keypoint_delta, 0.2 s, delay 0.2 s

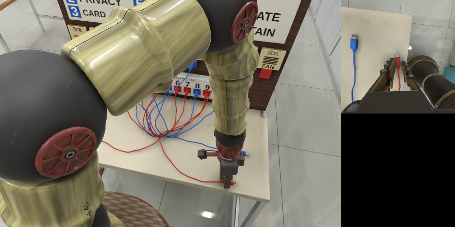R 191 797 393, 12 99 -1, -9 0 -100, 21. Camera 820, -1 74 67, 100 1 0

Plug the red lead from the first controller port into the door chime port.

R500501500498500479502500521
